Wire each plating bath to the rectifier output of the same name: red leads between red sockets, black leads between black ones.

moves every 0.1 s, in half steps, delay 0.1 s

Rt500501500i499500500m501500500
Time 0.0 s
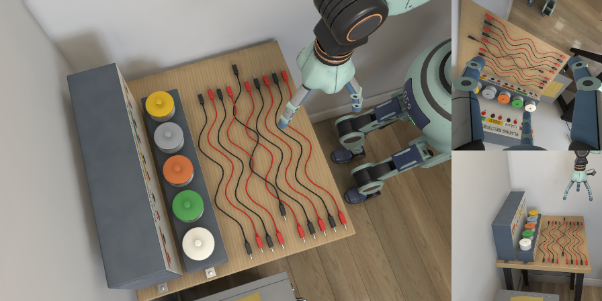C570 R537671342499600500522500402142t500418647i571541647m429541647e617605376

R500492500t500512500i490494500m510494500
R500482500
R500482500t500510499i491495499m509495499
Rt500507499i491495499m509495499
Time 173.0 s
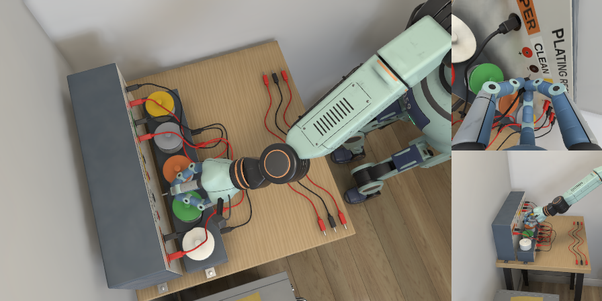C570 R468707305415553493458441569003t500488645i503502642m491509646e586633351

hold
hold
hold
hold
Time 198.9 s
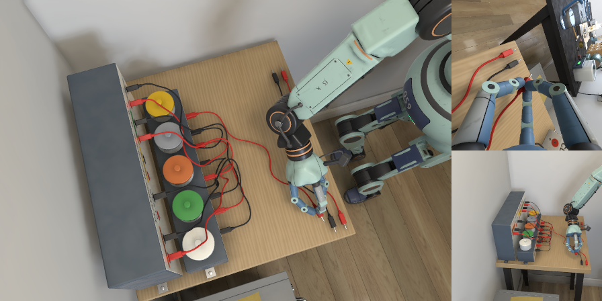C570 R548739301533564431436461434004t500487645i503503642m489507646e580632364

hold
hold
R489488504499516503500i501499500m508489494
R477474509497532506500
R472464512495544512500
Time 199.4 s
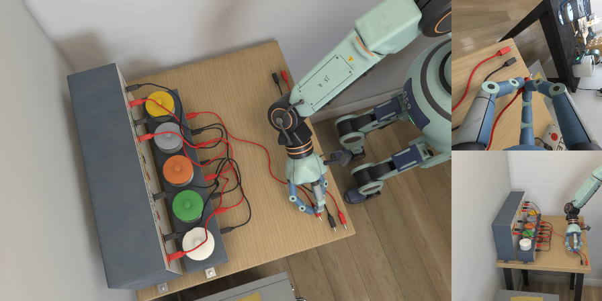C570 R546737302526564428431460439004t500487645i504502642m489507646e581631365

R466460513496550514500
R463458512496552514500t500505498i504503503m504492497
R463456512498552513500i501501501m505493497
R463456512501554513500m506493496
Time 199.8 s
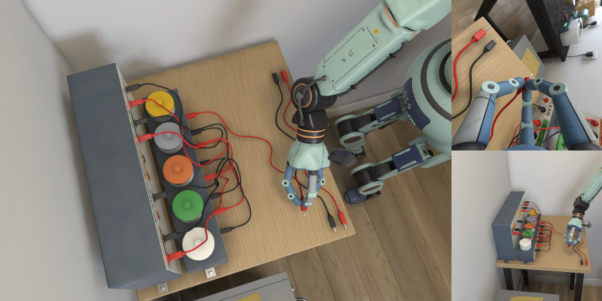C570 R538728304492563423419451469006t500487646i506503643m488507646e591621369

R463456512501554513500m506493496
R462456510501554513500t500506497i498499498m507492495
R462456510503554512500t500508496i496498497m508491494
R466462508504548511500t500509496i495497497m510490493
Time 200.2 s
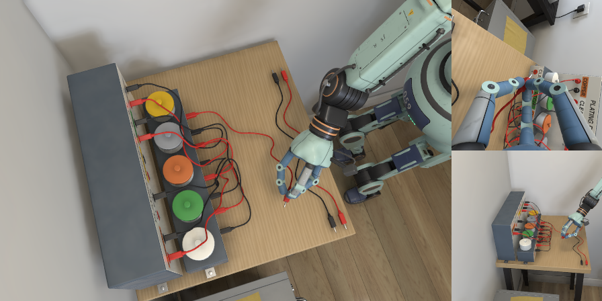C570 R529718307457561433418443502006t500487646i505503643m488507646e603613371

R472466507504542511500t500510495i495497497m511489492
R471468505503540510500t500511495i495497497m512488491
R466470506504538507500i495497497m513487491
R463472508504536507500t499511494
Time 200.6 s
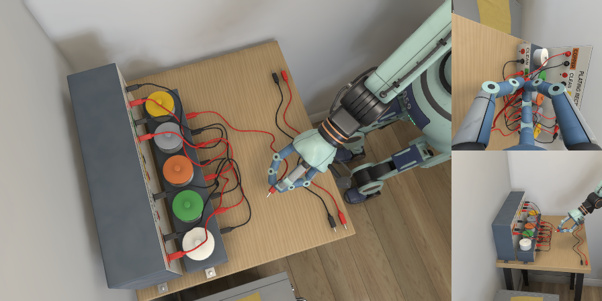C570 R522711309434559452426437525003t500487645i502501641m489507646e610609370

R455474510504536507500
R434476513507538508500
R412476516508542507500
R395482519507538505500
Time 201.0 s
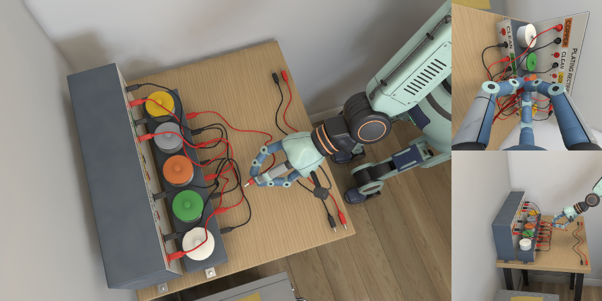C570 R509705312421556474438433541003t500487645i502501641m489507646e609610367

R383488521506532503500
R375492524506528503500
R379496522505524504500
R397502513505518504500
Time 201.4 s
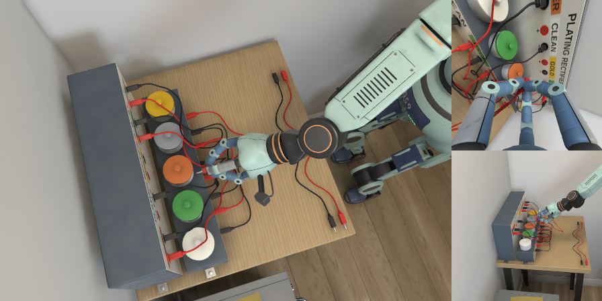C570 R484703317417556495450430551003t500487645i502501641m489507646e598618360

R420510505504512502500
R436516498
R448520491
R468516493t499511494i497498498
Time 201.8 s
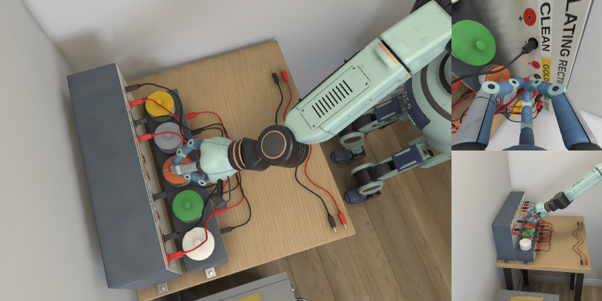C570 R467705317417555503454428553003t500487645i502501641m489507646e587630355

R487506498t499510495i499499499m511488492
Rt499508496i502501501m508490494
hold
hold
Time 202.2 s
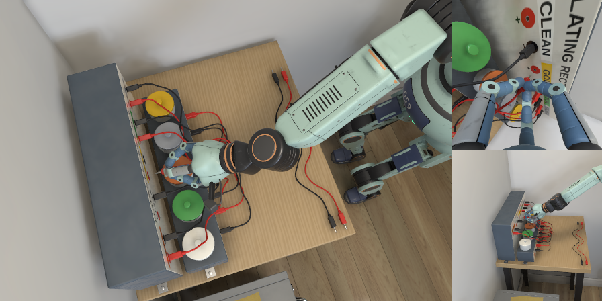C570 R465707316416555503455428553004t500487645i503501641m489507646e584633354

hold
Rt499506497i503501502m506492495
R499500498498500501500t500505498i502501501m506493496
R492500498498498504500
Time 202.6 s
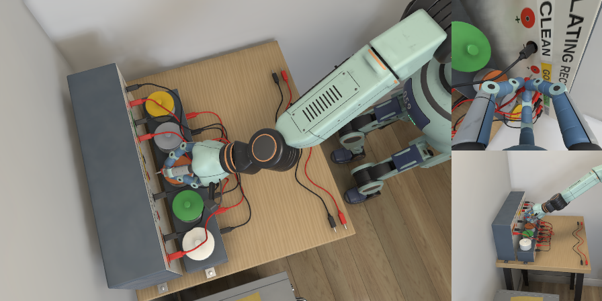C570 R464707316416554502455428553005t500487645i505502643m488507646e584633354

R486498496497496506500
R484498496499498505500
R485498495
R488500495
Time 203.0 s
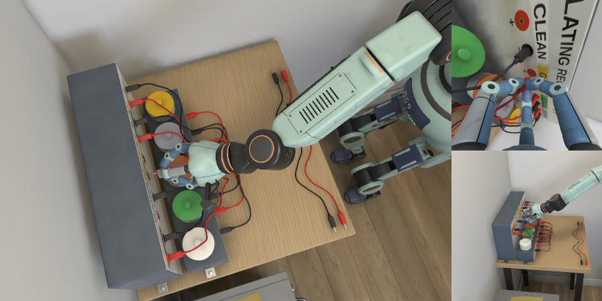C570 R461706316414552500457427553006t500487646i506503643m488507646e583635354

R489500497
R489500497i498499499m509495495
Rt500507496i496498498m511494494
Rt500509496i495497497m512493493
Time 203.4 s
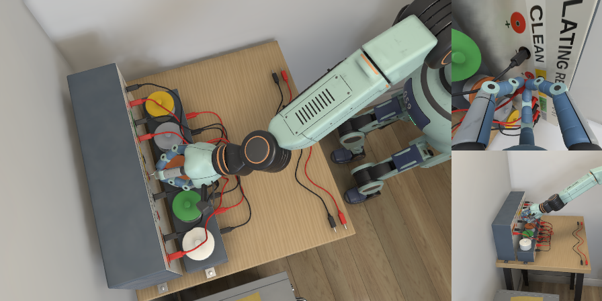C570 R460706315414552501456427553005t500487646i505502642m489507646e582636353

Rt500510496i494497497m512491493
Rt500511495i494497497m513490492
Ri493497496m514489491
Rt500511494i493496496m515489491
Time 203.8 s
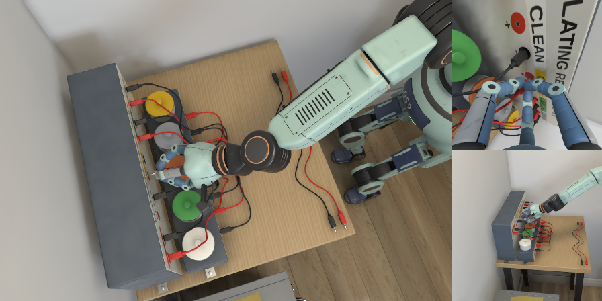C570 R460706315414552500457427553003t500488646i503501642m490508646e581636353

hold
R498500501
R503500501
R508500502501498497500t500508497i499499499m510492494
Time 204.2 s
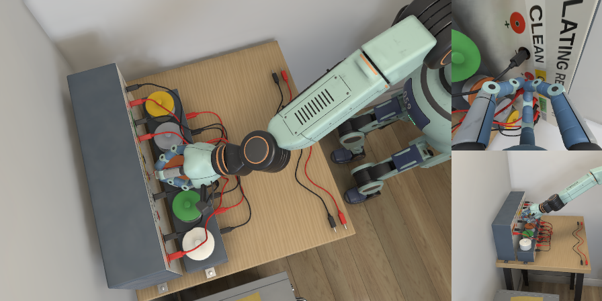C570 R460706315414552500457427553002t500488645i501501641m490508646e581637353

R506500503502498492500
R502500499505498488500
R495500496503498489500t500508496i498499499
R490500494
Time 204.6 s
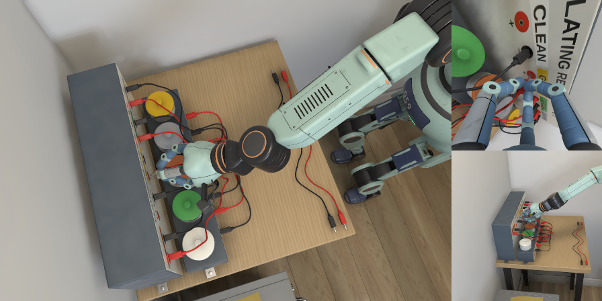C570 R461706315417557500452429551002t500488646i502501641m490509646e582636354

R488500495
R489500497
R492502498m511491493
Rt500510495i497498498m513490492
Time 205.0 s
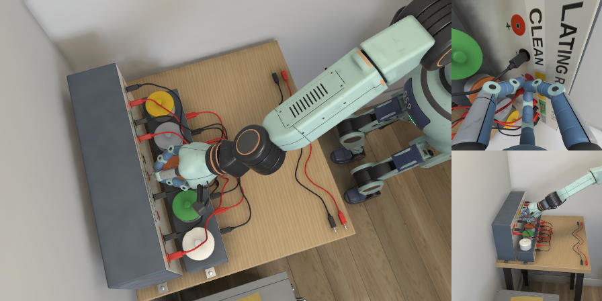C570 R459706314418558500450430551002t500488646i502501641m490509646e580638353

Rt500511494i495497497m515489491
Rt500512494m515489490
hold
hold
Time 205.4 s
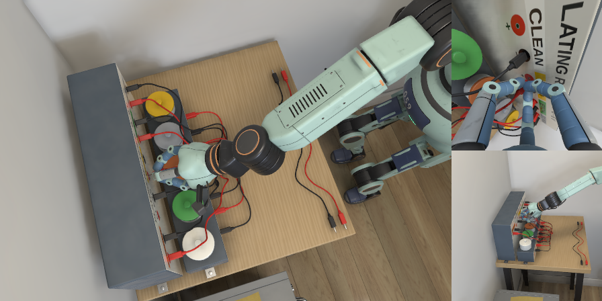C570 R459706314418558500450430551002t500488646i501501641m490508646e580638353

R490504499499498505500t500517490i488493491m522485484
R485504497498498508500t500518490i487492490m523484483
R484506496499498505500t500519489i486492489
R485506497
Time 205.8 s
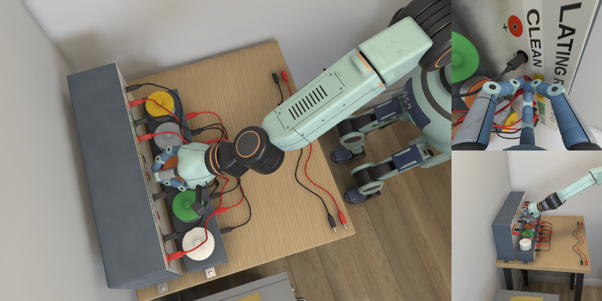C570 R458706314416555499452428551001t500488646i500500640m490508646e580638353

R483506498
R480506498
R477508497
Ri490494492
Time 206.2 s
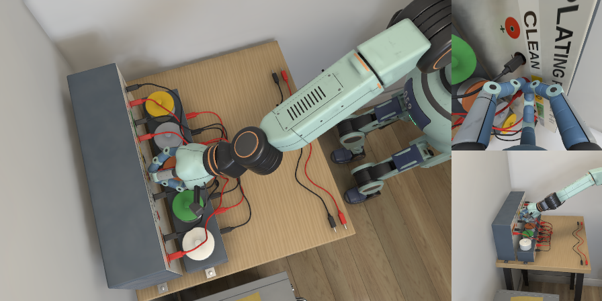C570 R456706313416555499452428551000t500490645i498499639m494509645e579639353

R487508501t500516491i491494493m519484485
Ri491494492m519483484
Rt500517490m520483484
hold
Rm520484484
R492508502t500512493i496497497m514488489
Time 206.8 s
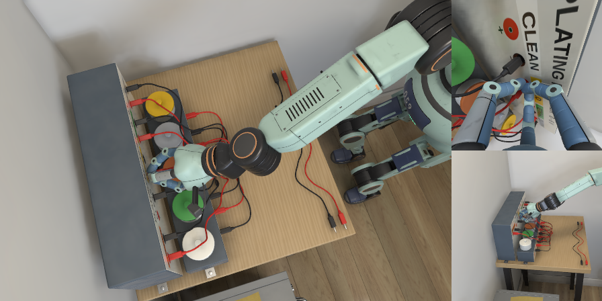C570 R456706313416554499453428551000t500490645i497499639m494509645e579640352

R497508506499500503500t500502499i507504504m503495498
R510508513497498511500t500495501i515508507m494500501
R524510518496494516500t500494502i516509508m493500502
R534510519493490520500m494500501
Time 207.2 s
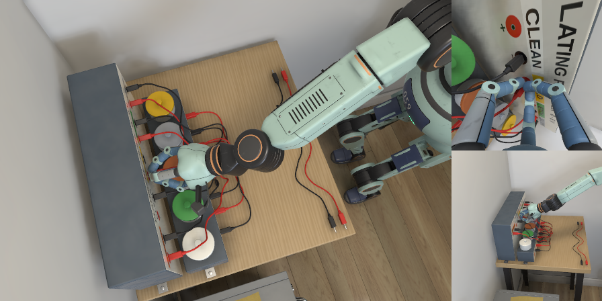C570 R457706314413550497456427552006t500486646i505503643m492510645e580638353

R530510515492488526500t500498501m495498501
R518510508491488528500t500499500
R509506499493490520500
R505502497496494509500t500501500
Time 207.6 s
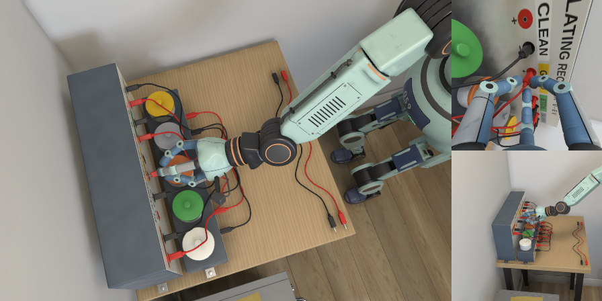C570 R463708317406533487465422553017t500482647i514508647m486508646e582634356

hold
Rt500503500i497498500m502499500
Rt500506500i495497500m504498500
Rt500506500m504498500
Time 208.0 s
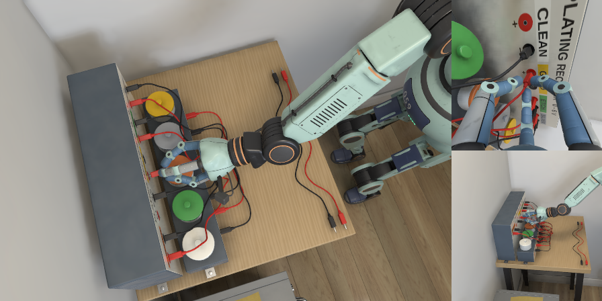C570 R463708317406531485466422553015t500484647i513507647m486508647e582634357

Rt500506500i495497500m505498500
Rt500506500i495497500m505498500
Rt500501499i497498499m501500499
Rt500509496i490494494m510494495
Rt500518490i480488486m520488487
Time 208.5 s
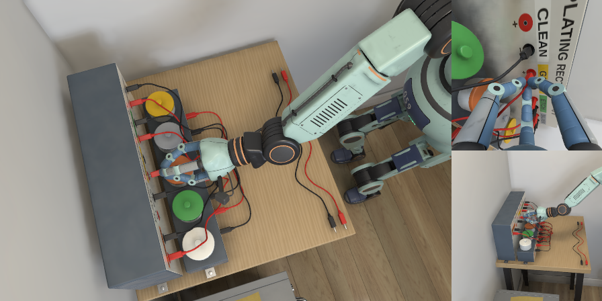C570 R463708317406531485466422553006t500489648i508505648m490506647e582634357

R498500501t500525485i472484478m528484479
hold
Rt500522486m528483478
R495502499
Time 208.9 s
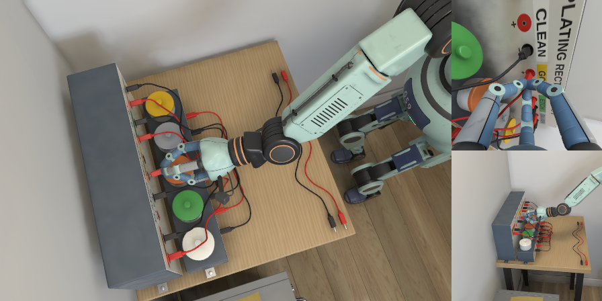C570 R463708316406530485467422553000t500493646i504503645m490506648e582634357

R489502497
R482502497
R475502493
R473502493
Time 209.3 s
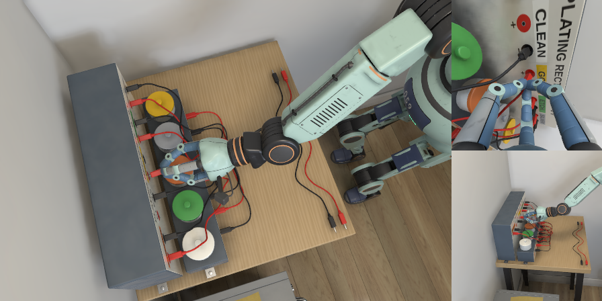C570 R463707316406531485466422553000t500493646i503503645m489506648e582635357

R470502492
R474504494
R474502494
hold
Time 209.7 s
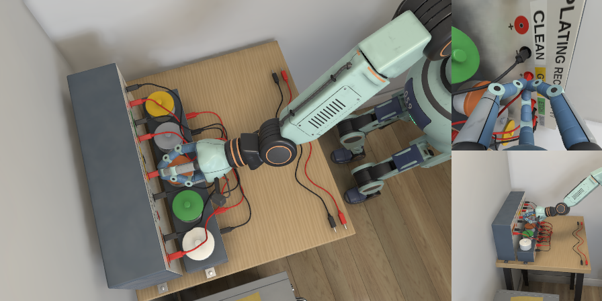C570 R462707316406531486466422553000t500493646i502503644m489505648e581636356

R474502494
hold
hold
R484504500t500521487i480486483m529485478
R496506505t500512492i489492490m520490486
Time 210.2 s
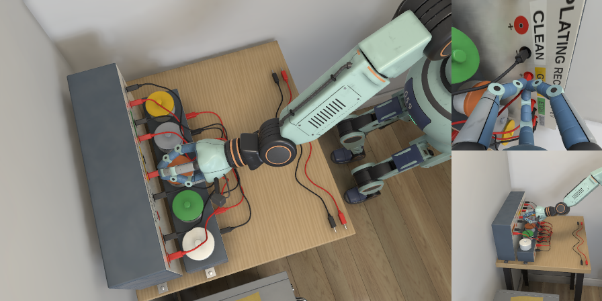C570 R462707315406532486466422553000t500492646i502503644m489505648e581635356

R513500506t500498498i505501499m505499495
R534490511500496500500t500490500i513505502m496504499
R563476517498488497500t500489501i513506503m491504501
R584466521496480493500m492504502
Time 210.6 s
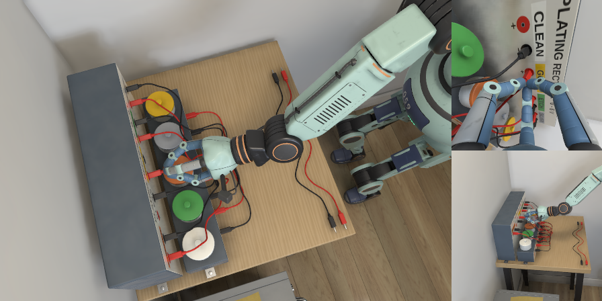C570 R466706317406531483465422552008t500487646i509506645m490507645e583632357

R597476511496470486500t500497501
R606490499497460479500m499500500
R603500491499458475500
R598506490502458476500
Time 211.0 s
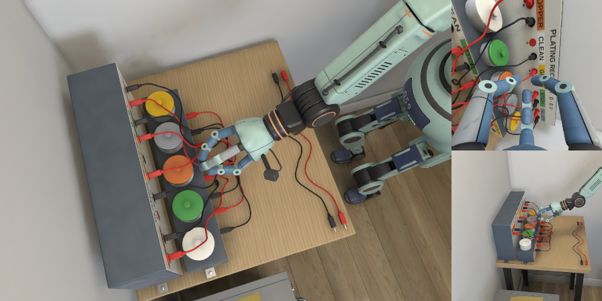C570 R488702318417540461445429543021t500481647i516509647m484509647e596618367

R593512490505458476500
R594518487505456476500t500503500i498499500m502499500
R594526487506452478500t500505498i495497498m505497498
R596534486505450481500t500502500i499499500m501499500
